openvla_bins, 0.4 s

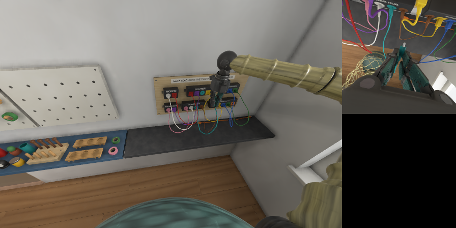R 258 -69 678, 0 76 65, 100 -3 4, 11. Base. Camera 1435, 0 -76 -65

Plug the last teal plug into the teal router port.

107 89 149 128 115 116 1 128 128 128
